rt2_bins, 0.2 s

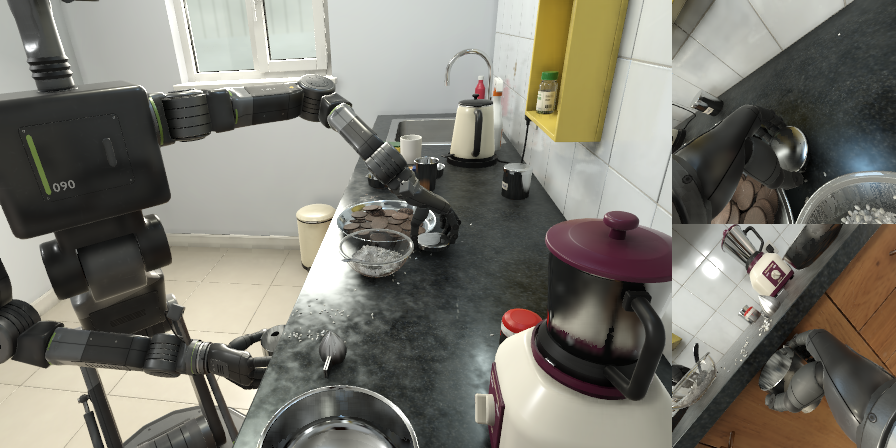R 363 220 854, 3 100 -9, 100 -3 0, 68, tips 16 6 124, 20 88 125, 3 89 125, -13 89 121, -28 89 109. L 359 636 936, 1 2 -100, -47 -88 -2, 72, tips 15 -2 124, 22 -89 125, 4 -89 125, -13 -82 121, -28 -84 109. Camera 980 -40 1410, -76 50 -42, 57 82 -6

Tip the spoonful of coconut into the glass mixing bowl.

0 128 128 128 128 128 128 114 128 128 128 128 128 128 128 128 128 128 128 128 128 128 128 124 128 128 128 128 128 104 128 128 128 128 128 128 128 128 128 128 128 128 128 128 128
